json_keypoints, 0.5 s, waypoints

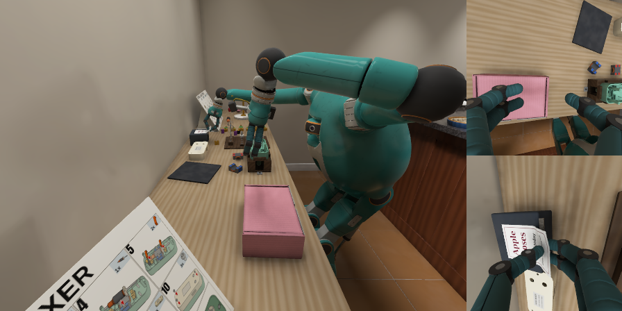R 674 -392 94, 38 2 -93, -92 -5 -38, 0, tips 0 -9 144, 12 8 144, -12 7 144. L 441 333 249, 21 -21 -95, -4 -98 21, 60, tips 0 39 137, 12 -39 139, -12 -38 139. Base. Camera 462 924 479, 5 -91 -40, -100 -4 -3
{"right": {"points": [629.2, -394.1, 204.9, 683.6, -391.8, 97.5, 665.1, -392.8, 90.0], "thumb": [0.0, -8.8, 144.1], "index": [11.5, 7.9, 144.2], "middle": [-11.5, 7.5, 144.5]}, "left": {"points": [416.2, 358.8, 363.7, 439.7, 293.9, 257.7, 442.7, 372.1, 240.7], "thumb": [0.0, 39.1, 137.4], "index": [11.5, -38.5, 139.1], "middle": [-11.5, -37.8, 138.7]}, "base": [0.0, 0.0, 0.000]}

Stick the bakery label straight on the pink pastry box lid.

{"right": {"points": [633.3, -394.9, 221.0, 687.8, -392.6, 113.6, 668.9, -393.7, 105.9], "thumb": [0.0, -3.8, 142.2], "index": [11.5, 4.9, 142.9], "middle": [-11.5, 3.5, 142.8]}, "left": {"points": [416.3, 358.8, 363.7, 439.7, 293.9, 257.7, 442.8, 372.2, 240.7], "thumb": [0.0, 39.1, 137.3], "index": [11.5, -38.4, 139.2], "middle": [-11.5, -37.5, 138.3]}, "base": [0.0, 0.1, 0.000]}
